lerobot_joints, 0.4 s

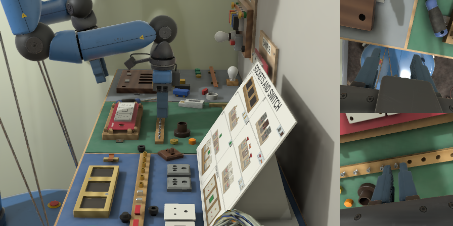R joints -10 6 94 0 -101 10, 468 -150 37, 0 0 -100, 1 100 0, 14. L joints -45 -25 128 -11 -93 43, 279 75 75, 26 0 -97, 0 -100 0, 54. Torso joints 623. Base. Camera 483 -1483 510, 0 94 -34, 100 0 1
{"right_j1.pos": -9.6, "right_j2.pos": 6.1, "right_j3.pos": 94.2, "right_j4.pos": 0.0, "right_j5.pos": -100.6, "right_j6.pos": 9.9, "right_grip.pos": 15, "left_j1.pos": -45.0, "left_j2.pos": -24.8, "left_j3.pos": 128.3, "left_j4.pos": -10.6, "left_j5.pos": -92.7, "left_j6.pos": 43.3, "left_grip.pos": 57, "t1.pos": 622.9, "forward.pos": 0.0, "left.pos": 0.0, "turn_left.pos": 0.0}

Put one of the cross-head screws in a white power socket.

{"right_j1.pos": -9.6, "right_j2.pos": 6.0, "right_j3.pos": 92.2, "right_j4.pos": 0.0, "right_j5.pos": -98.4, "right_j6.pos": 9.9, "right_grip.pos": 0, "left_j1.pos": -45.0, "left_j2.pos": -24.8, "left_j3.pos": 128.3, "left_j4.pos": -10.6, "left_j5.pos": -92.7, "left_j6.pos": 43.3, "left_grip.pos": 57, "t1.pos": 622.9, "forward.pos": 0.0, "left.pos": 0.0, "turn_left.pos": 0.0}
